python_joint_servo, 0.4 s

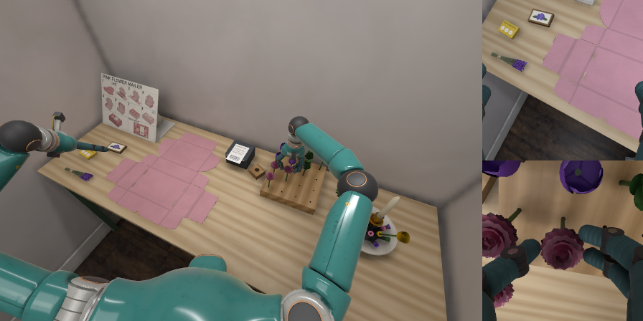R joints 111 55 -98 64 111 -81 123, 610 -256 146, 0 0 -100, -7 -100 0, 35, tips 0 -28 145, 12 22 147, -12 26 147. L joints 30 104 22 111 -95 92 -62, 457 465 386, 60 23 -77, 8 -97 -23, 126, tips 0 75 145, 12 -74 147, -12 -74 147. Torso joints 453. Base. Camera 6 -117 898, 64 7 -76, 9 -100 -2
right.servo_j([1.944, 0.965, -1.708, 1.120, 1.935, -1.406, 2.146])
right.gripper.move(0.035)
right.move_thumb(0.000, -0.028, 0.145)
right.move_index(0.012, 0.022, 0.147)
right.move_middle(-0.012, 0.026, 0.147)
left.servo_j([0.527, 1.816, 0.380, 1.932, -1.664, 1.611, -1.074])
left.gripper.move(0.126)
left.move_thumb(0.000, 0.075, 0.145)
left.move_index(0.012, -0.074, 0.147)
left.move_middle(-0.012, -0.074, 0.147)
torso.move(0.453)
base.move(0.000, 0.000, 0.000)

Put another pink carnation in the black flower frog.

right.servo_j([1.962, 0.966, -1.711, 1.113, 1.946, -1.424, 2.141])
right.gripper.move(0.019)
right.move_thumb(0.000, -0.026, 0.145)
right.move_index(0.012, 0.020, 0.147)
right.move_middle(-0.012, 0.023, 0.146)
left.servo_j([0.526, 1.815, 0.378, 1.932, -1.664, 1.609, -1.074])
